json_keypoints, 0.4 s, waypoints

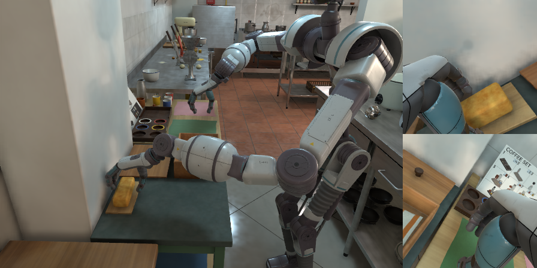R 510 -332 176, 0 0 -100, 99 -17 0, 52, tips 21 22 153, 30 94 154, 6 94 154. L 878 142 55, 24 -4 -97, -96 13 -24, 75, tips 21 -10 153, 30 -106 155, 6 -106 154. Camera 755 1120 727, -15 -89 -43, -99 16 2
{"right": {"points": [510.7, -332.2, 295.9, 474.8, -325.8, 176.0, 546.0, -338.2, 175.7], "thumb": [20.8, 21.6, 153.0], "index": [30.1, 94.2, 154.3], "middle": [5.7, 94.4, 154.3]}, "left": {"points": [849.5, 146.4, 171.0, 832.0, 147.9, 43.1, 923.9, 135.9, 65.9], "thumb": [21.4, -10.2, 153.1], "index": [29.5, -106.1, 154.9], "middle": [5.9, -105.9, 154.3]}}

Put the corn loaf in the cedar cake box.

{"right": {"points": [510.7, -332.1, 295.9, 474.7, -325.7, 176.0, 546.0, -338.0, 175.7], "thumb": [21.0, 21.4, 153.0], "middle": [5.8, 93.8, 154.2]}, "left": {"points": [852.2, 145.5, 156.5, 835.3, 147.0, 28.4, 927.2, 134.7, 51.9], "thumb": [20.9, -9.6, 153.1], "index": [29.5, -105.6, 154.9], "middle": [5.9, -106.0, 154.3]}}
